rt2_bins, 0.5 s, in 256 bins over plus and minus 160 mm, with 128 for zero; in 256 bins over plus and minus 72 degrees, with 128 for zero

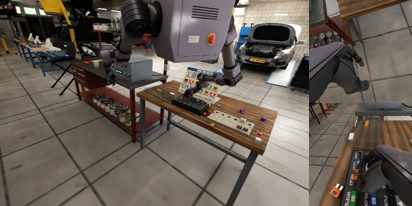R 367 -353 75, -23 53 -82, 97 18 -15, 12, tips 15 28 124, 22 66 126, 5 45 63, -12 43 56, -28 40 51. L 598 259 217, -46 34 -82, -51 65 56, 24, tips 15 -20 124, 23 -73 125, 5 -44 74, -11 -40 66, -27 -38 59. Base. Camera -567 431 631, 80 -40 -46, -43 -90 4

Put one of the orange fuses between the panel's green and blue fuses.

0 125 127 125 131 120 128 255 128 137 124 127 119 123 128 128 128 128 128 128 128 128 128 128 128 128 128 128 128 192 128 128 128 128 128 128 128 128 128 128 128 128 128 128 128 128 128 128
